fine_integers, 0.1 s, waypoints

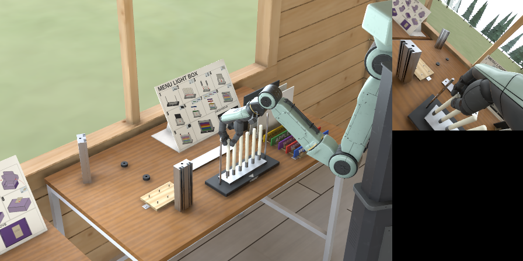R 390 400 202, 4 7 -100, 70 71 8, 1, tips 20 46 148, 31 69 150, 8 62 150, -14 51 67. Base. Camera -1341 904 1344, 84 -18 -52, -21 -98 -1
38966,39952,20196,11801,28961,1296,67,1979,4584,14835,3104,6874,15007,767,6248,14981,-1388,5134,6711,0,0,0

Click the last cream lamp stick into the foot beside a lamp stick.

39613,40120,19968,11797,28899,1261,0,2137,5456,14649,2900,6022,14698,783,6280,15014,-1386,5138,6703,-1,0,1
